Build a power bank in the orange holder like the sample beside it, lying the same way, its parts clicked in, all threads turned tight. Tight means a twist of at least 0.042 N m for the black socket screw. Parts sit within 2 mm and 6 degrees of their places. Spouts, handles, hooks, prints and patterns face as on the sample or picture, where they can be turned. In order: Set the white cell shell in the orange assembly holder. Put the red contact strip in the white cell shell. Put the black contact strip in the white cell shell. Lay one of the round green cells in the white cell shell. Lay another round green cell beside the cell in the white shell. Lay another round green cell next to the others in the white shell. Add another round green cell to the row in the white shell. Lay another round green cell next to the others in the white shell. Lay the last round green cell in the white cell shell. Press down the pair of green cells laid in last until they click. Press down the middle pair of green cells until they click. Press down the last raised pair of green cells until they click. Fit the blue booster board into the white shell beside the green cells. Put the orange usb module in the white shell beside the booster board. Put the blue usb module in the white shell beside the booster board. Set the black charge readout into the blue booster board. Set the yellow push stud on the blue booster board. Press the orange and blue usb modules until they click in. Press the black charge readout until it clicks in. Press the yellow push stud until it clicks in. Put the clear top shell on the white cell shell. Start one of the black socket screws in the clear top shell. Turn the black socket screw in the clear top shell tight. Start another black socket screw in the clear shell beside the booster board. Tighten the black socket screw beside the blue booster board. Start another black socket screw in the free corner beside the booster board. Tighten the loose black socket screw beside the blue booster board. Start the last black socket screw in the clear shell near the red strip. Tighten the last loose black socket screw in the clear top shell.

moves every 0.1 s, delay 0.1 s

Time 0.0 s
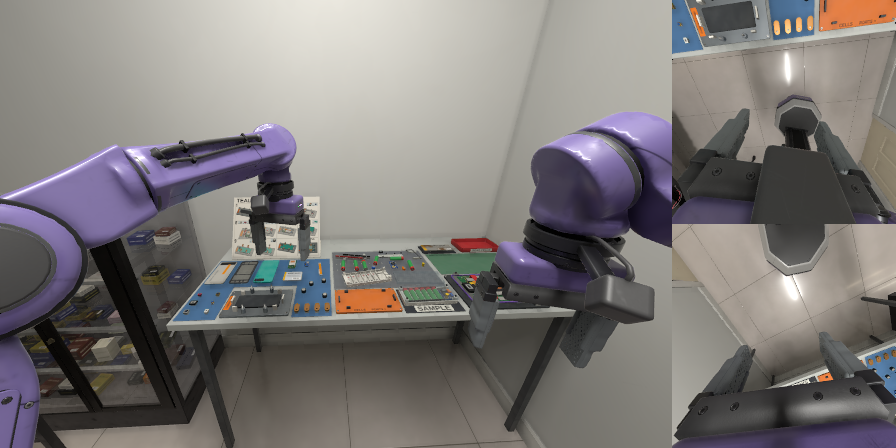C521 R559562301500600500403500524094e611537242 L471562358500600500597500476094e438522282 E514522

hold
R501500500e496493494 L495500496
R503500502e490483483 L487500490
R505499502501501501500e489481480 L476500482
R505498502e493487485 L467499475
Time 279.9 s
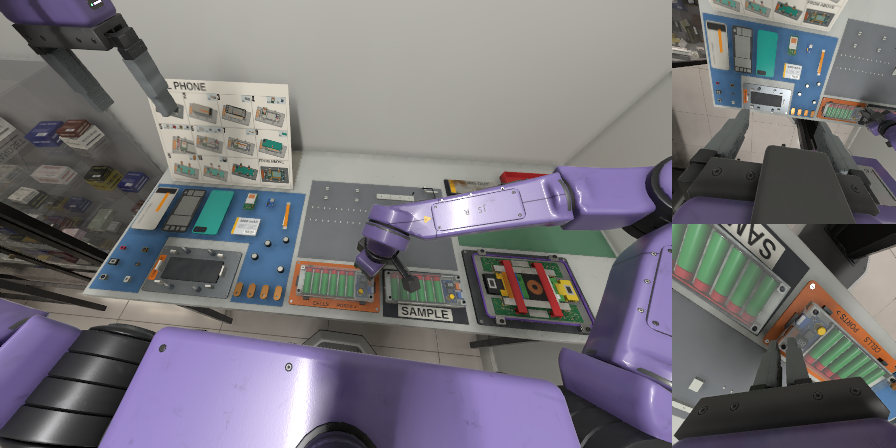C558 R523636299500600500433500426012e600549288 L426548332500600500599500488094e386527265 E507558

R500500500
hold
hold
R500500500500514500488
R500500500500530500500
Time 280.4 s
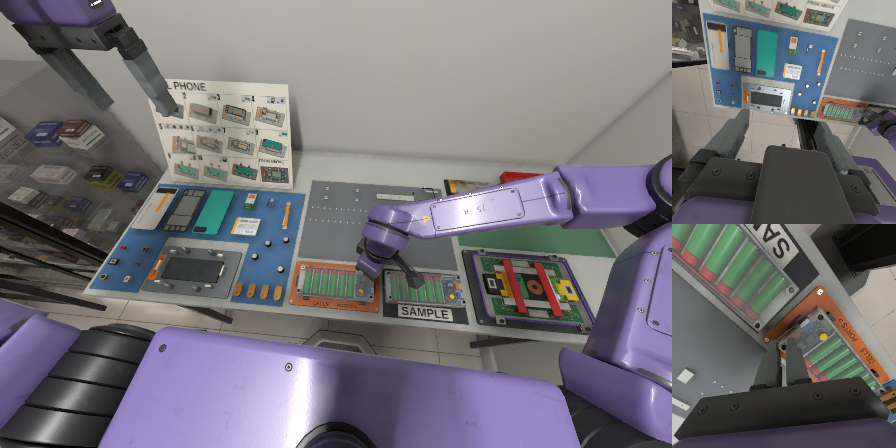C558 R523636299500600500439500421012e599548288 L426548332500600500599500488094e386527265 E507558

R500500500500549501500
R499500500500561501500
R499500500500567500500e505514502
R500500500500569500500
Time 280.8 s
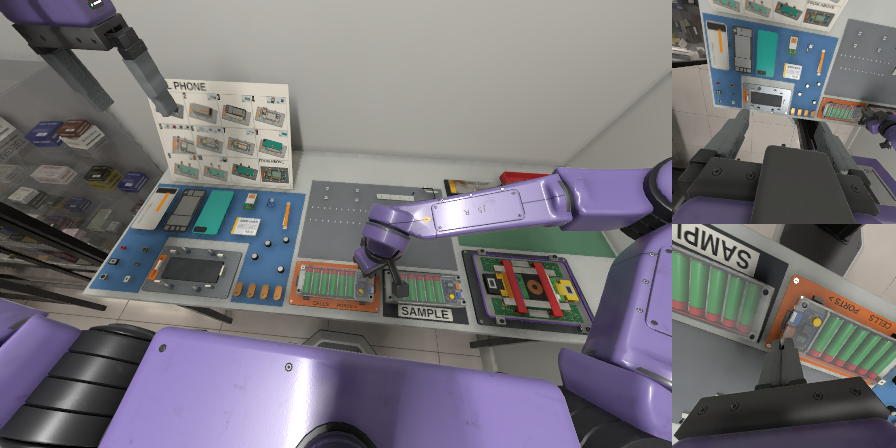C558 R523636299500600500404500472005e601552289 L426548332500600500599500488094e386527265 E507558

R500500500500570500500
R500500500500570500500
R500500500500570500500
R500500500500569500500
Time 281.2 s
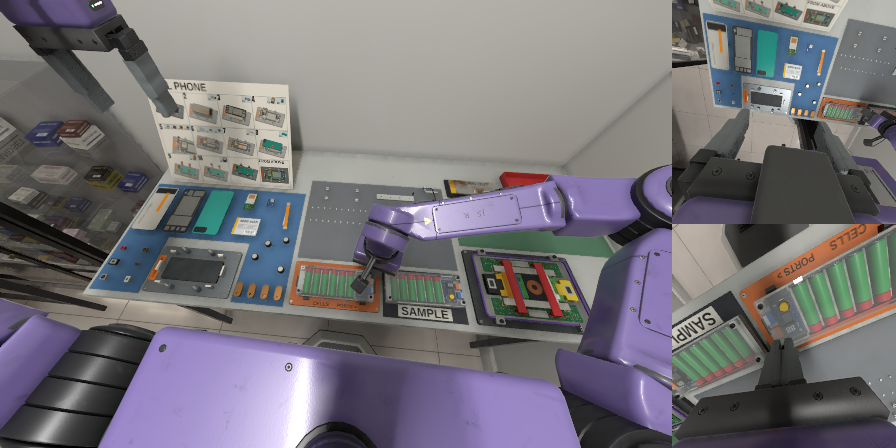C558 R523636299500600500417500555005e603557289 L426549332500600500599500488094e386527266 E507558

R500500500500569500500e505517500
R500500500500570500500
R500500500500570500500
R500500500500570500500
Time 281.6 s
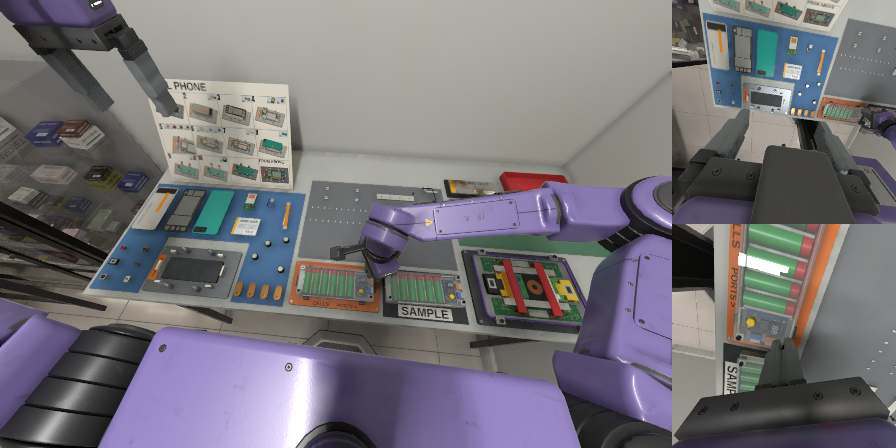C558 R523636299500600500489500599005e604562289 L426548332500600500599500488094e386527265 E507558

R500500500500569500500
R500500500501570500500e504518499
R500500500501570500500
R500500500500570500500
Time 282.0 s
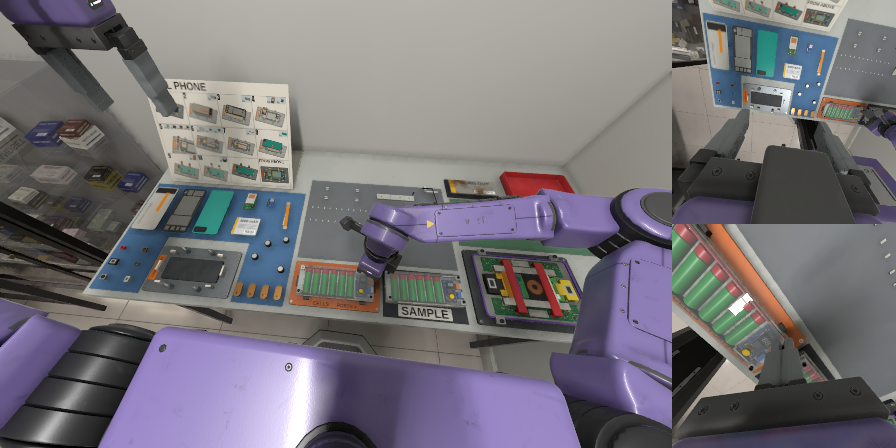C558 R523636299500600500569500572005e605568289 L426548332500600500599500488094e387527265 E507558

R500500500500570500500
R500500500500570500500
R500500500500570500500
R500500499500569500500e500521498
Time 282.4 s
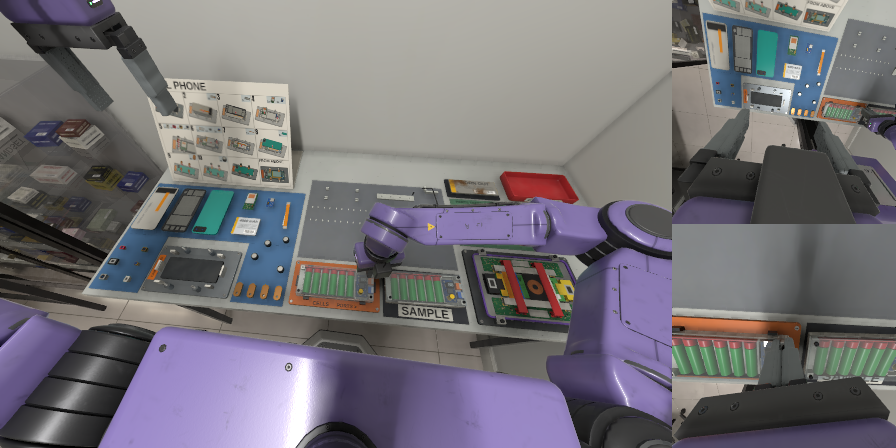C558 R523636299500600500600500493005e606574288 L426548332500600500599500488094e387527265 E507558

R500500499500570500500
R499500500500570500500
R499500500500570500500
R499500500500568500500
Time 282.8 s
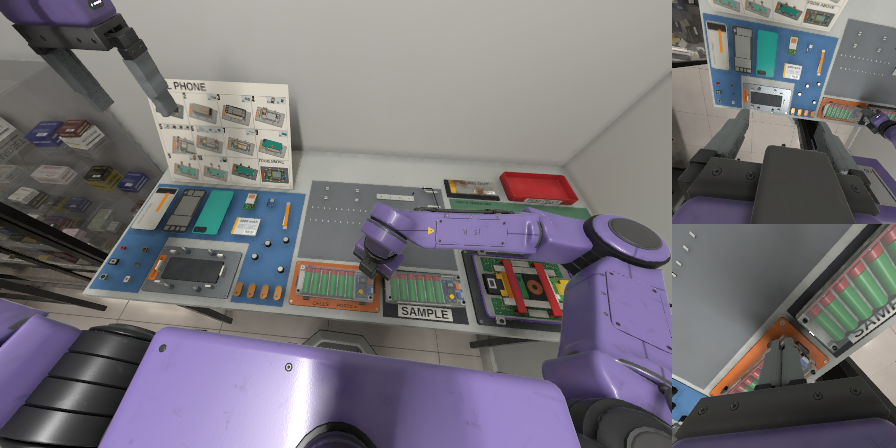C558 R523636299500600500567500426005e606580287 L426548332500600500599500488094e386527265 E507558

R499500499500562500500
R500500500500553501500
R500500500500534501500
R500500500500516500500
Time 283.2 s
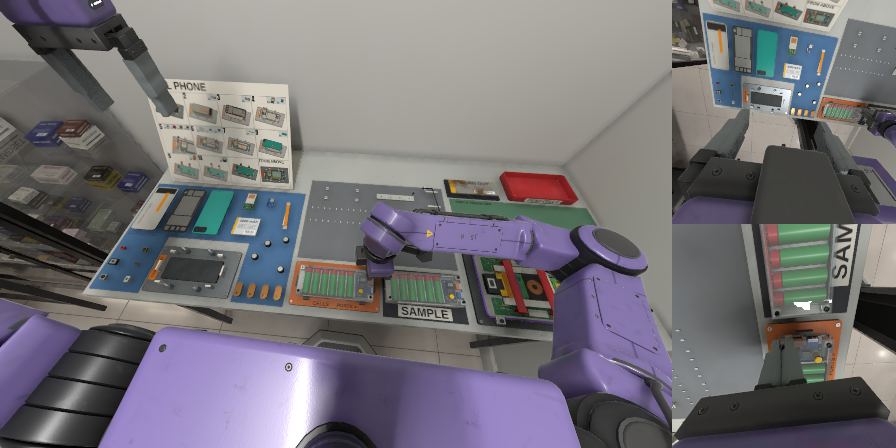C558 R523636299500600500489500401005e606588286 L426548332500600500599500488094e386527265 E507558

hold
hold
hold
R500500500500500500510
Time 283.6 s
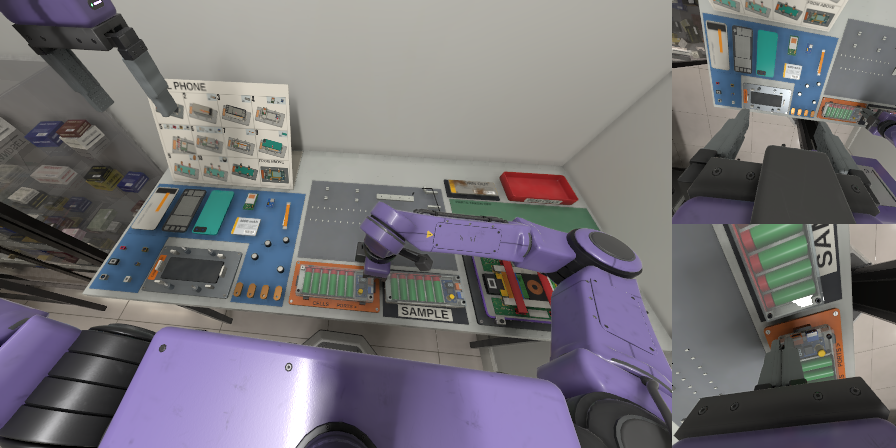C558 R523636299500600500481500402005e606588286 L426548332500600500599500488094e386527265 E507558

hold
hold
hold
R500498500
R500493500
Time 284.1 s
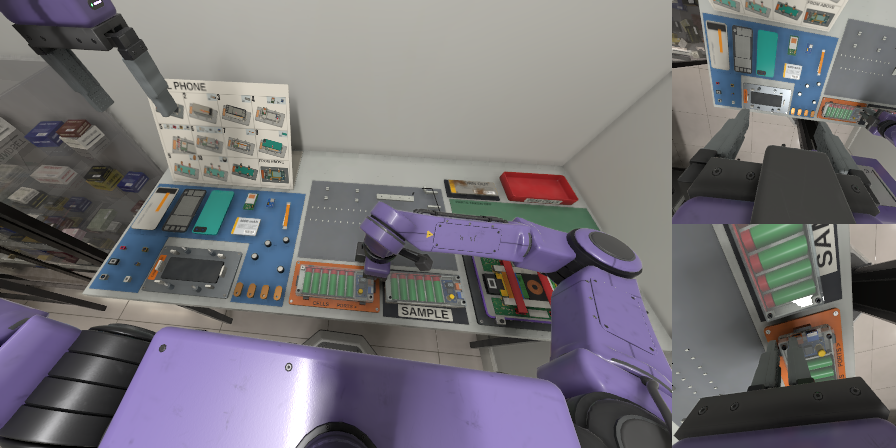C558 R523636299500600500481500402015e606588286 L426548332500600500599500488094e386527265 E507558

R503488505500495501500
R509486513500486500500
R518489526500473500500
R527494539500459500500e515483491
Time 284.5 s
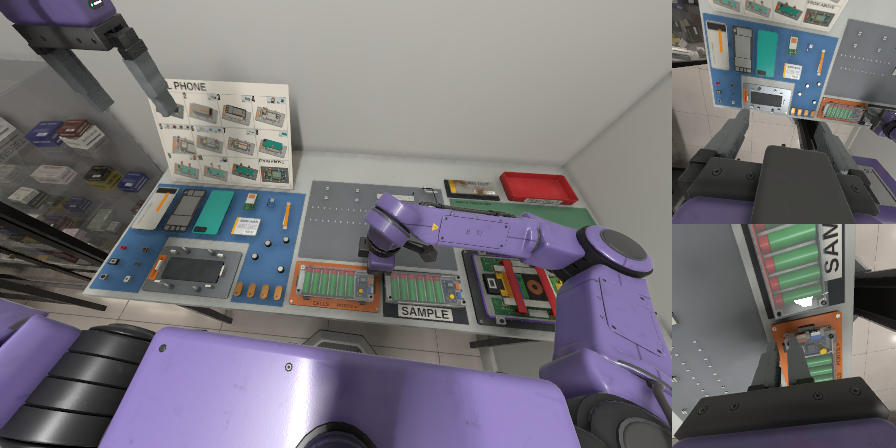C558 R526632303500600500497500400015e608583286 L426548332500600500599500488094e386527266 E507558

R534499550500449500500e517482489
R537501554500444500500
R538502555500442500500
R538501556501441500500
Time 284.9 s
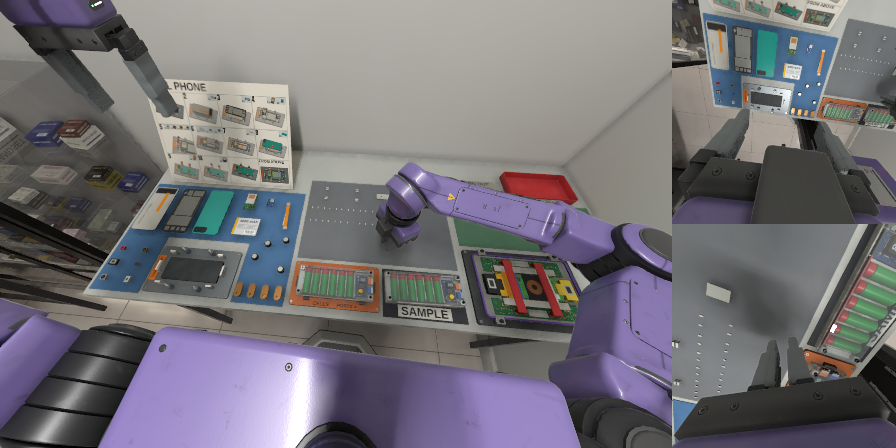C558 R538632322500600499559499419015e612577283 L426548332500600500599500488094e386527265 E507558

R538501556501441500500
R538501556501441500500
R538501555501442500500
R538501556501442500500
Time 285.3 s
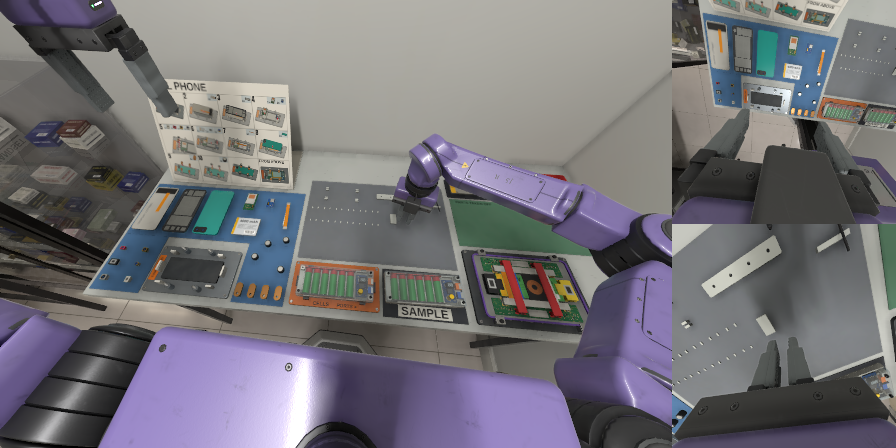C558 R551632340500600499596500471015e613572283 L426548332500600500599500488094e386527266 E507558

R536502554501443500500
R534504551500446500500
R528505541501456500500
R519508528501469500500
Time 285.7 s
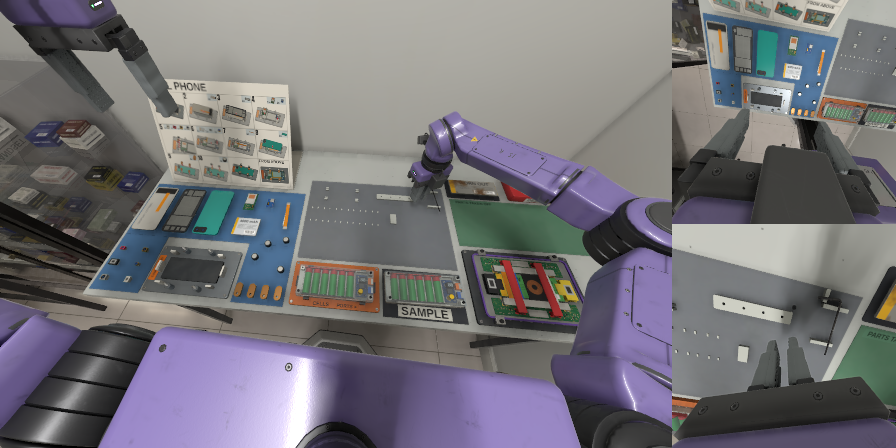C558 R565634360499600499590501544015e606568288 L426549331500600500599500488094e386527265 E507558

R510508515501483499500
R504507506
R500504502
hold
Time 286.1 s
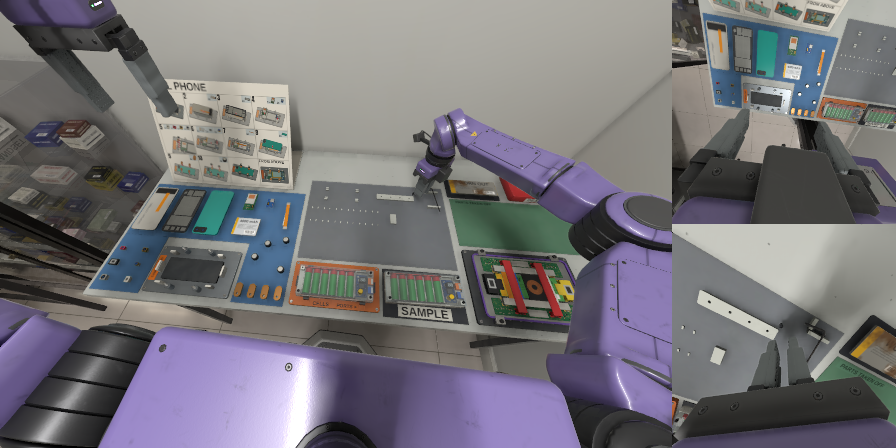C558 R568636364500600500582500557015e604569290 L426548332500600500599500488094e386527266 E507558

hold
hold
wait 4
R498502502
R496504506
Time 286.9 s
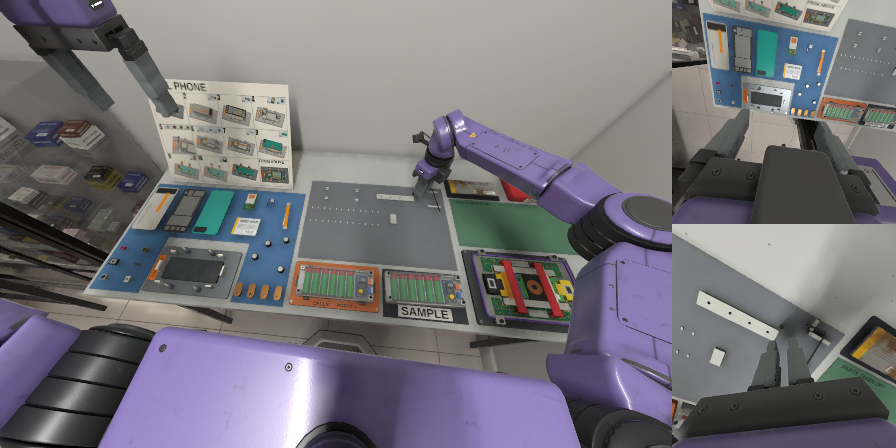C558 R567636365500600500582500557015e604569290 L426548332500600500599500488094e386527266 E507558

R493506510
R492508512
R494510509
R496511505
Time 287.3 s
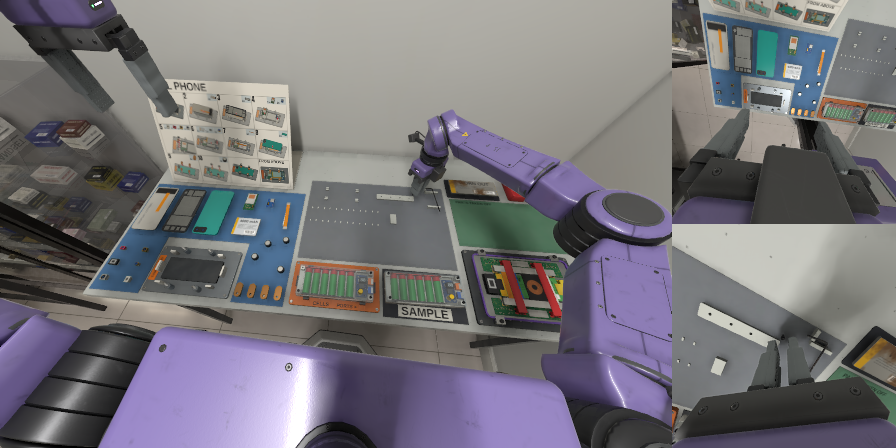C558 R565639368500600500582500557015e599571293 L426549331500600500599500488094e386527265 E507558

R499510502
R500508501
R500505500
hold
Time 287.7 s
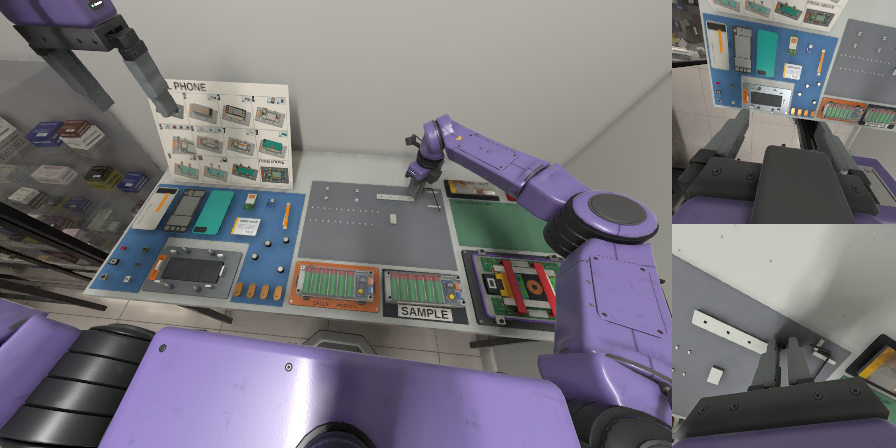C558 R565642369500600500582500557015e598572293 L426548332500600500599500488094e386527266 E507558

hold
hold
R501500500500499500485
Re501505499
hold
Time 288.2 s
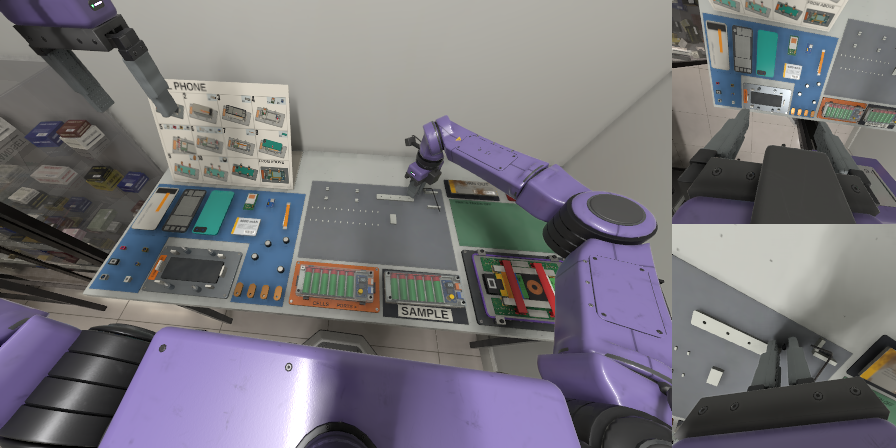C558 R565642369500600500582500557006e598572293 L426548332500600500599500488094e386527266 E507558

hold
R500500500
hold
R500499500
R500496500
R500490500
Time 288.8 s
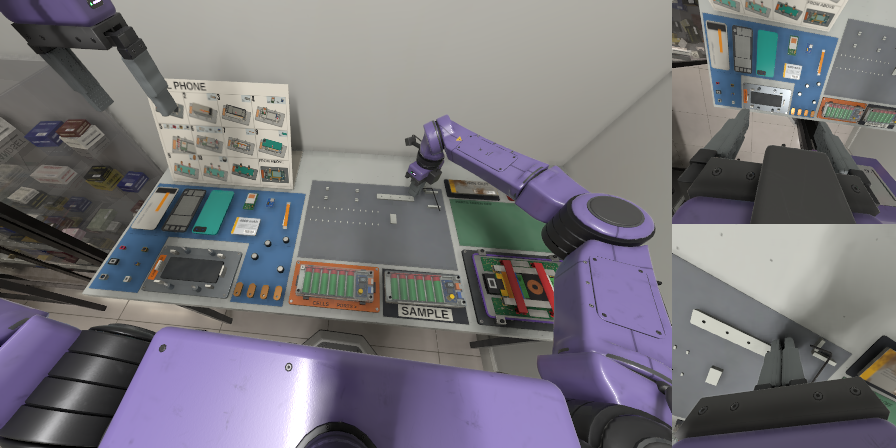C558 R565642369500600500582500558006e598573293 L426548332500600500599500488094e386527265 E507558

R500480500
R498473498500499501500
R491473493500493501500
R481478486500484500500
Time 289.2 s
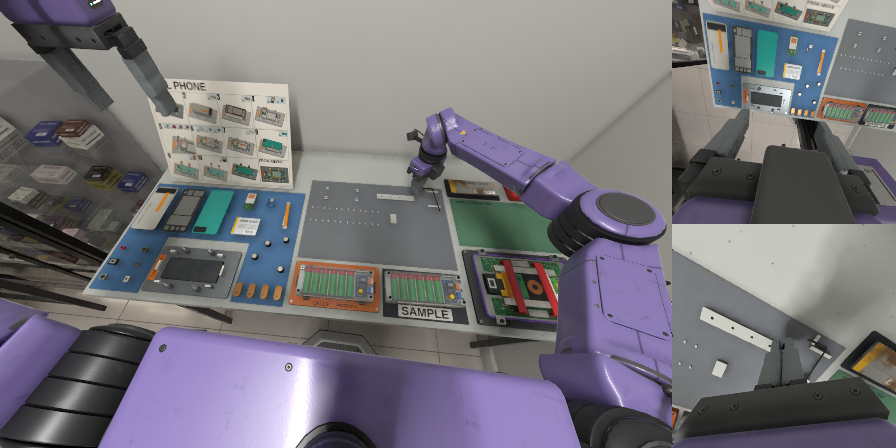C558 R564635368500600500581500558006e600569292 L426548332500600500599500488094e386527265 E507558

R466487475500470500500
R453494466499459500500
R444499460499452500500
R440500457499449500500
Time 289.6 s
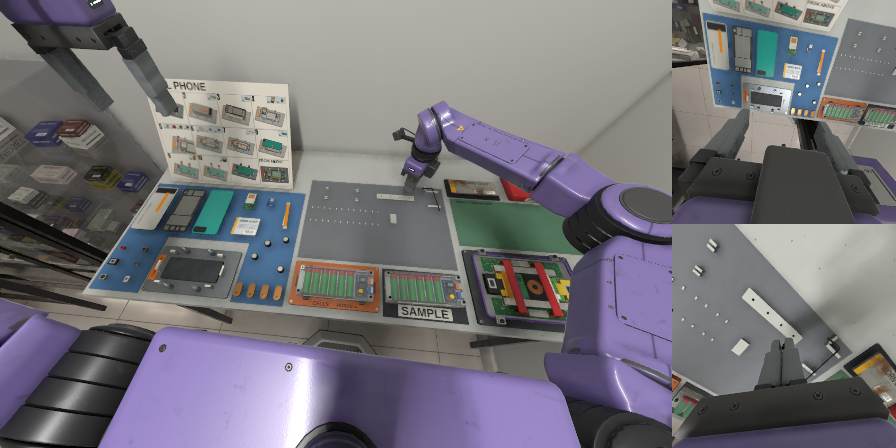C558 R551630359500600500553500585006e600565292 L426548332500600500599500488094e386527265 E507558

R439500456500447500500
R439500455500447500500
R439500455499447500500
R439500456499447500500
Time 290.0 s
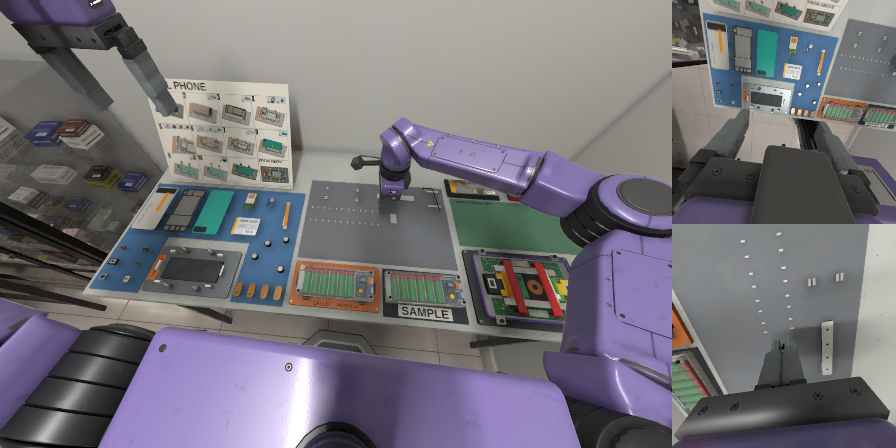C558 R532630345500600501498499600006e597563293 L426548332500600500599500488094e386527265 E507558

R439500457499447500500
R439500456499448501500e465498513
R439500456499448501500
R440500456500448501500
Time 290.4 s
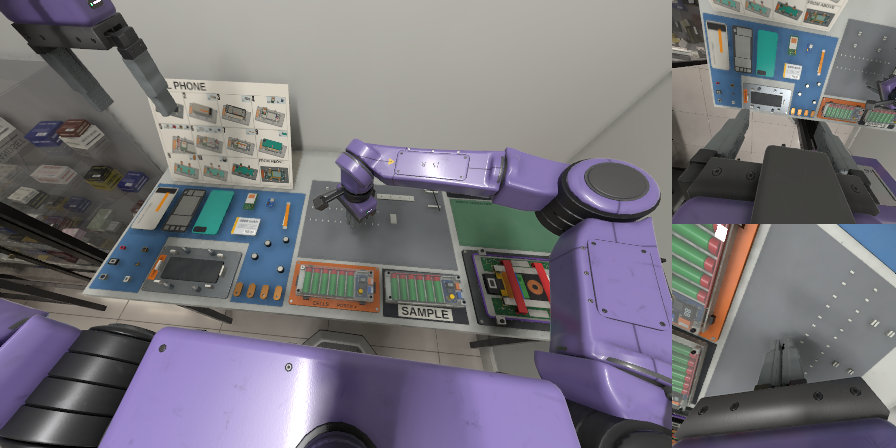C558 R510630329501600500436500577006e586560298 L426548332500600500599500488094e387527265 E507558

R441500457500448501500
R444500459500451501500
R454502466500460500500
R466505475500471500500
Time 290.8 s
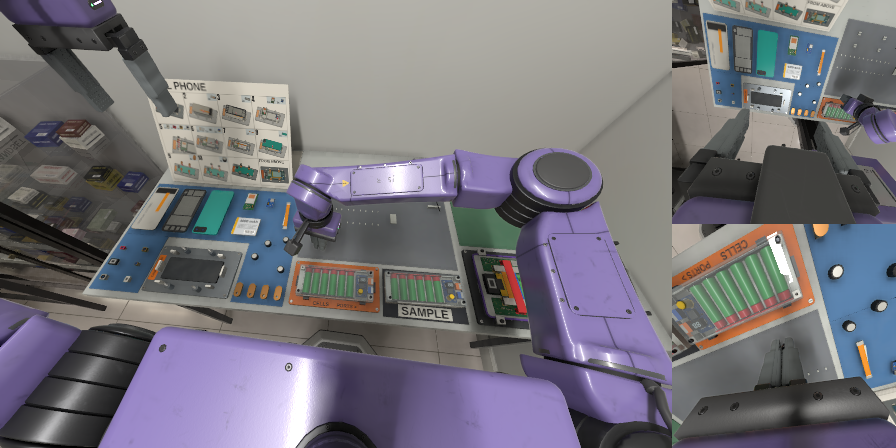C558 R486631312500600500401500516006e566559302 L426548332500600500599500488094e387527266 E507558

R481507487500483500500
R492506495
R499504499
hold
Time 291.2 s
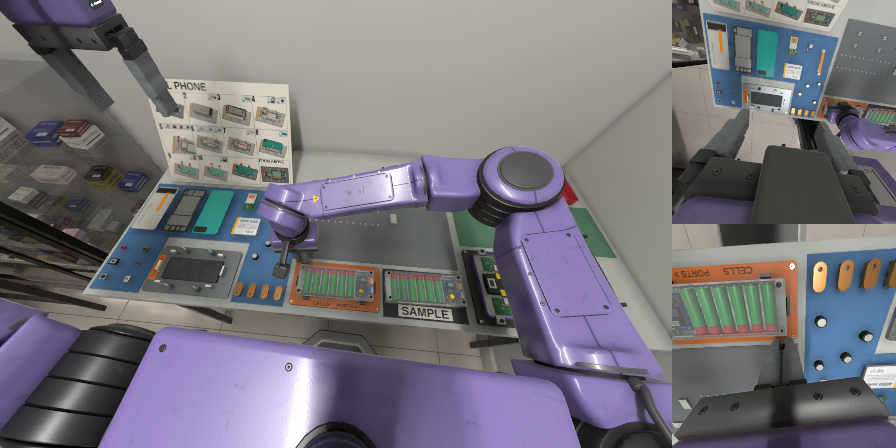C558 R479633307501600500400501495006e561560302 L426548332500600500599500488094e386527265 E507558

hold
hold
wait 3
R500500498
R500500496
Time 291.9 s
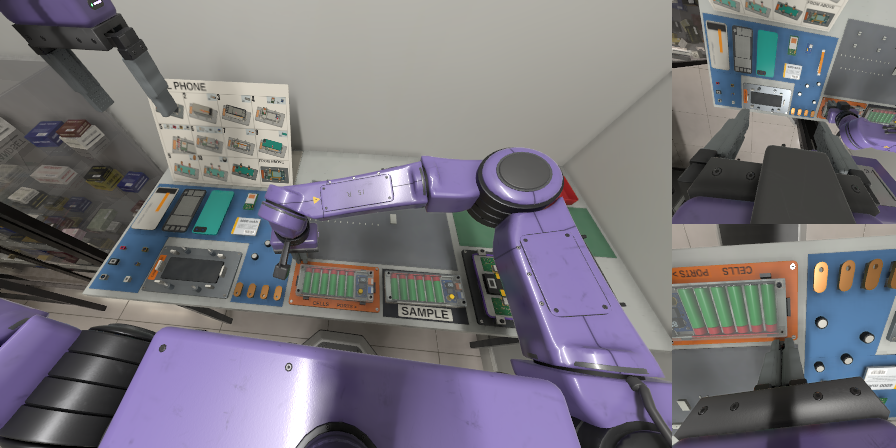C558 R479633307500600500400500496006e561560302 L426548332500600500599500488094e386527265 E507558

R500500492
R501500490
R501500491
R501501493
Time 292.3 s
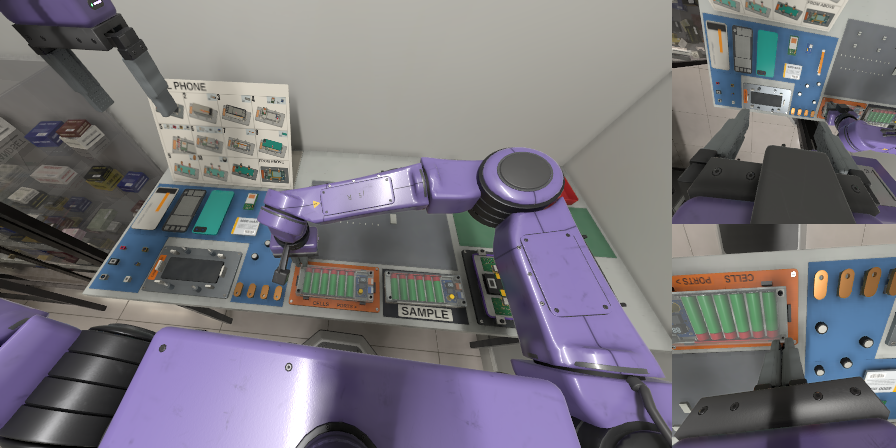C558 R480633304500600500400500495006e561560302 L426548332500600500599500488094e386527265 E507558

R500502496
R500504498
R500505499
R500505500
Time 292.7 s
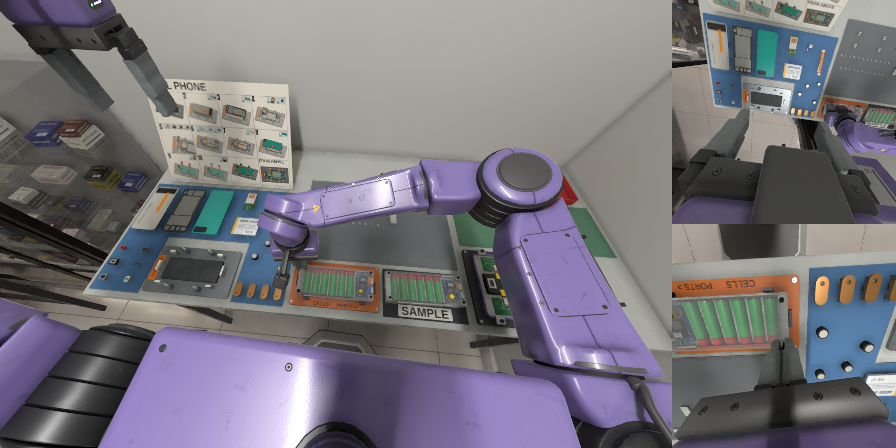C558 R480634303500600500400500496006e561560302 L426548332500600500599500488094e386527265 E507558

R500504500
R500503500
R500502500
hold
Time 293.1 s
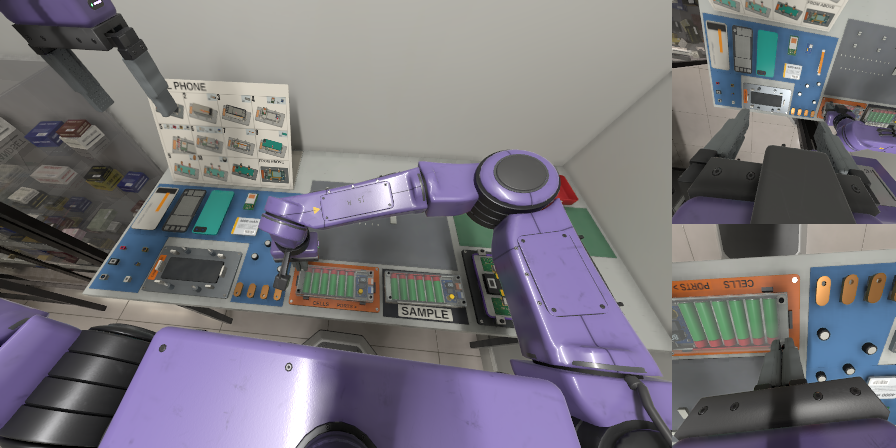C558 R480636303500600500400500496006e561561302 L426548332500600500599500488094e386527265 E507558

hold
hold
hold
R500501500500514501500
R500502500500530501500
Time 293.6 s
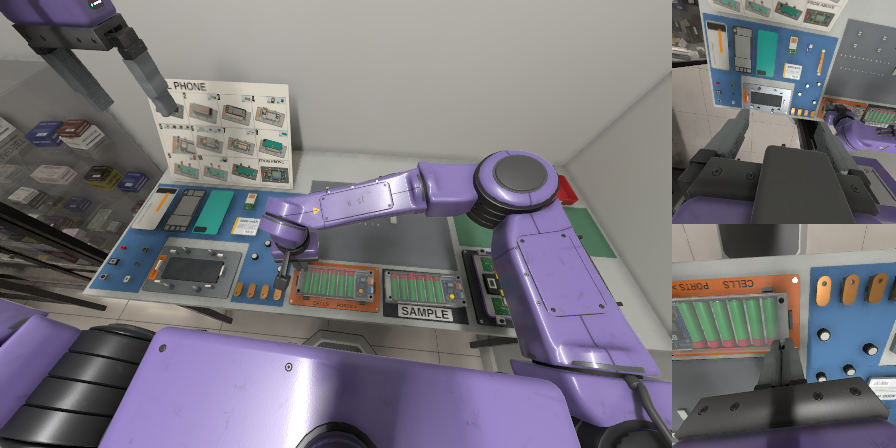C558 R480636303500600500400500496005e561561302 L426548332500600500599500488094e386527265 E507558

R500502500500549501500
R500502500500560500500e503516502
R500502500500567500500
R500502500500569500500
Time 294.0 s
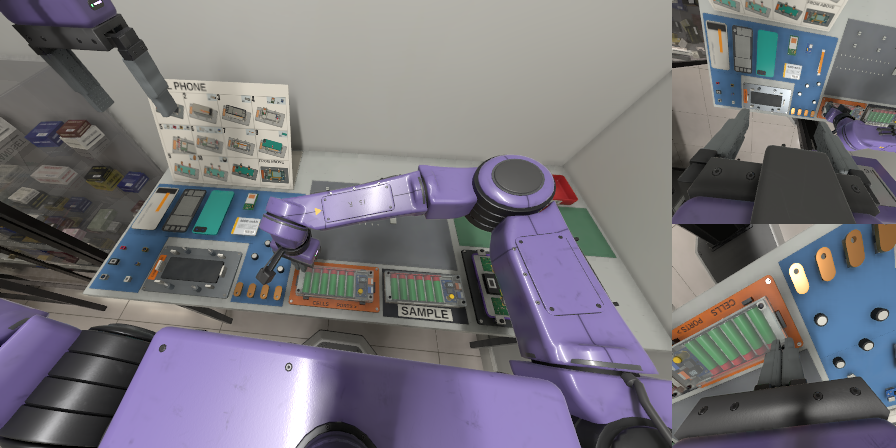C558 R479637303500600500416500554005e562567303 L426549332500600500599500488094e386527266 E507558

R500502500500569500500
R500502500500569500500
R500502500500569500500
R500502500500569500500
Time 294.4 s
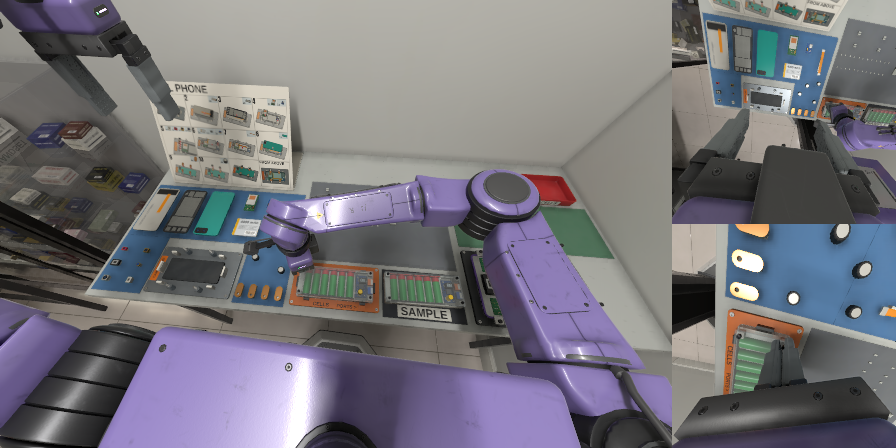C558 R480637303500600500486500599005e563572303 L426550332500600500599500488094e386528266 E507558

R500501500500569501500
R500501501500569501500
R500501501500570500500e501524498
R500501501500570500500
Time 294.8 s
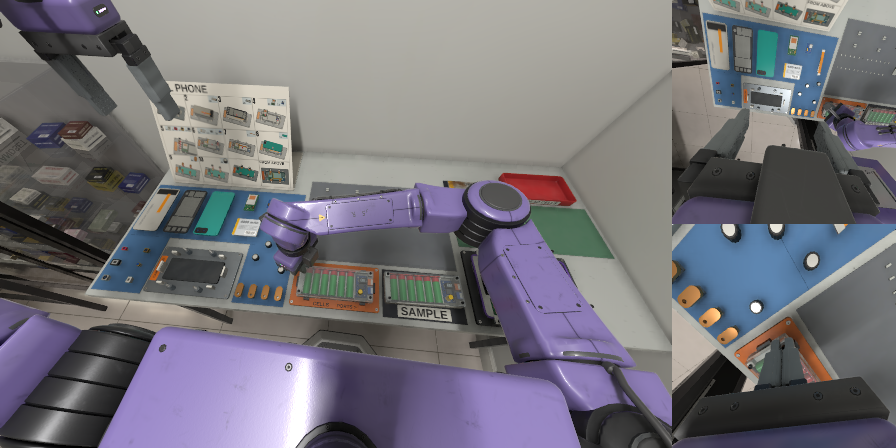C558 R480637303500600500566500575005e564579302 L426550332500600500599500488094e386528266 E507558

R500501501500570500500
R500501501500569500500
R500501501500569500500
R500501501500569500500
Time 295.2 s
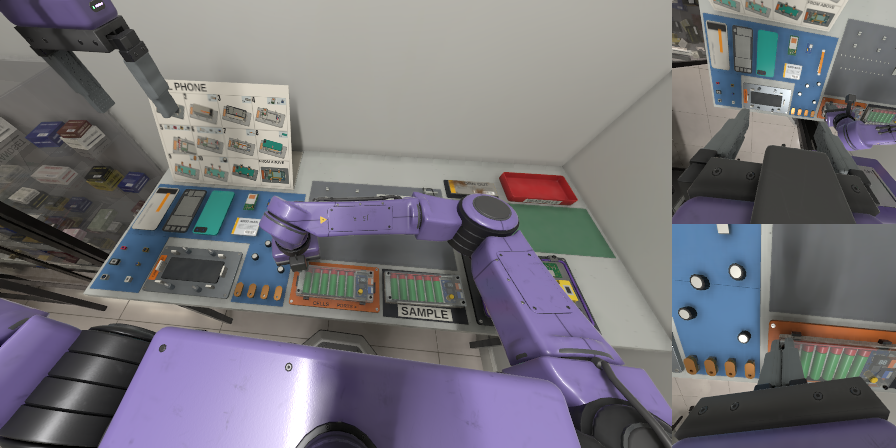C558 R480636303500600500600500498005e563586301 L426549332500600500599500488094e386527266 E507558

R500501501500569500500
R500501501500569500500
R500501501500569500500
R500501501500568500500
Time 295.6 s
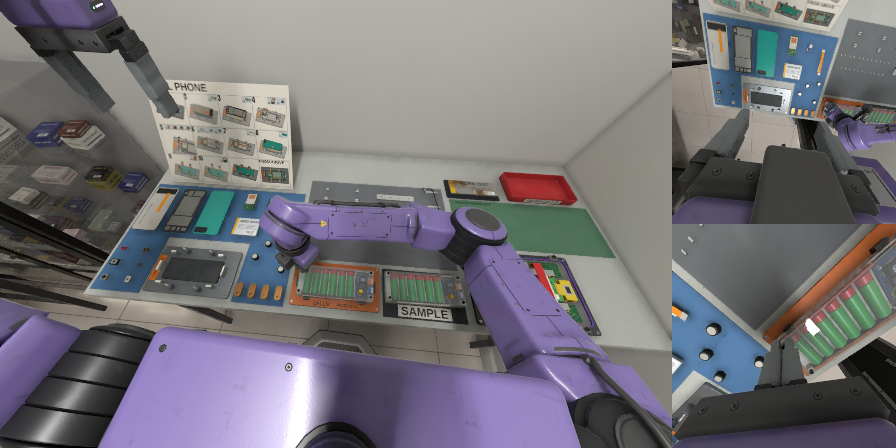C558 R480636303500600500571500430005e563592300 L426549332500600500599500488094e386527266 E507558

R500501501500562500500
R500501501500552500500
R500501501500533500500
hold
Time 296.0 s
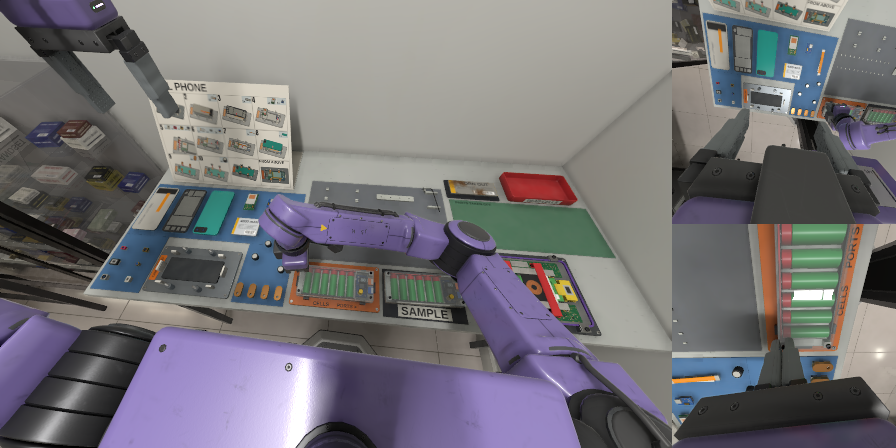C558 R480637303500600500494500400005e561600297 L426549332500600500599500488094e386527266 E507558

hold
hold
R500500500500485500510
R500499500500469500507
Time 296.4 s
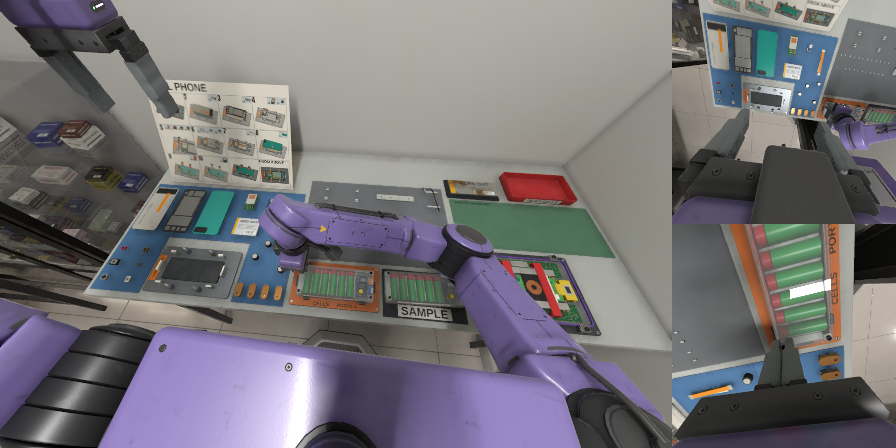C558 R479637303500600500487500401005e561600297 L426549332500600500599500488094e386527266 E507558

R500499500500450500500
R500499500500439500500
R500499500500433500500
R500499500500431500500
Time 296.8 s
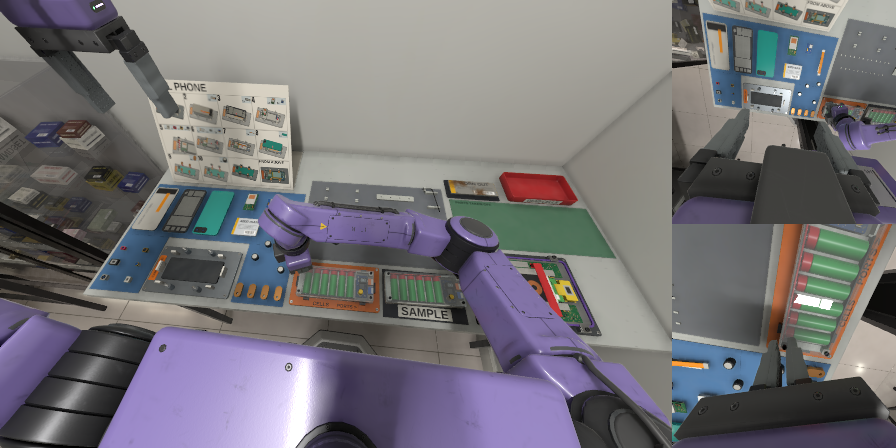C558 R479636303500600500548500412012e562593299 L426549332500600500599500488094e386527266 E507558

R501499500500431500500
R501500500500431500500e503481505
R500500500500431501500
R500500500500430500500
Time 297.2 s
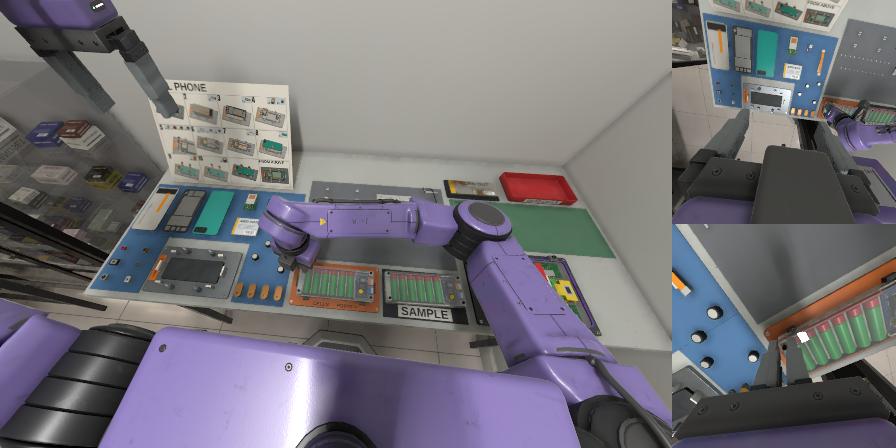C558 R480636303500600500598500480012e563585301 L426549332500600500599500488094e386527265 E507558

R500499500500430500500
R500499500500430500500
R500500500499431500500
R500500500500431500500
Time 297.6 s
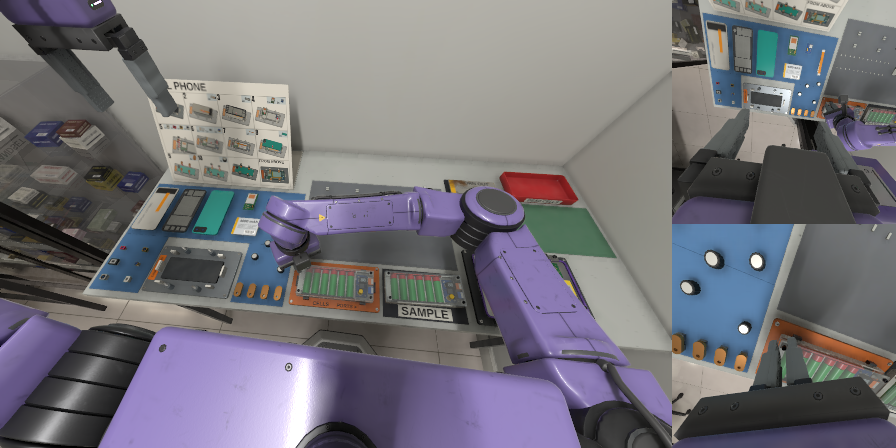C558 R479636303500600500578500563012e563577302 L426548332500600500599500488094e386527265 E507558

R500500500500431500500e499483501
R501500500500430500500
R500500500500430500500
R500499500500430500500
